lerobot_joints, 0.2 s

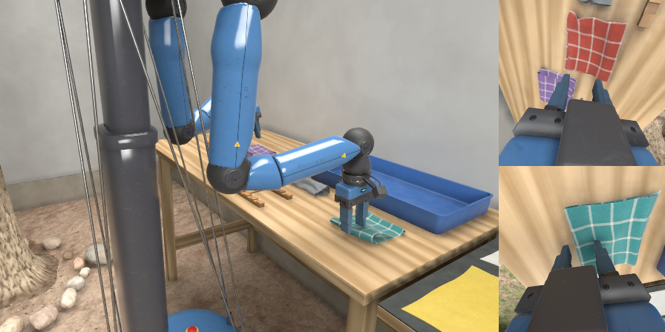R joints 16 -12 117 1 -99 -105, 366 -290 28, 9 0 -100, 100 0 9, 44. L joints 17 -2 123 4 -106 -105, 439 307 119, 26 0 -97, -97 0 -26, 44. Torso joints 706. Base. Camera -333 -854 478, 52 79 -32, 84 -54 1
{"right_j1.pos": 15.5, "right_j2.pos": -12.3, "right_j3.pos": 116.7, "right_j4.pos": 1.3, "right_j5.pos": -99.5, "right_j6.pos": -105.0, "right_grip.pos": 47, "left_j1.pos": 16.7, "left_j2.pos": -2.2, "left_j3.pos": 122.7, "left_j4.pos": 4.3, "left_j5.pos": -106.1, "left_j6.pos": -105.2, "left_grip.pos": 47, "t1.pos": 705.8, "forward.pos": 0.0, "left.pos": 0.0, "turn_left.pos": 0.0}

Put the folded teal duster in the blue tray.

{"right_j1.pos": 15.5, "right_j2.pos": -12.4, "right_j3.pos": 115.7, "right_j4.pos": 1.3, "right_j5.pos": -98.3, "right_j6.pos": -105.0, "right_grip.pos": 47, "left_j1.pos": 16.7, "left_j2.pos": -2.2, "left_j3.pos": 122.7, "left_j4.pos": 4.3, "left_j5.pos": -106.1, "left_j6.pos": -105.2, "left_grip.pos": 47, "t1.pos": 705.8, "forward.pos": 0.0, "left.pos": 0.1, "turn_left.pos": 0.0}
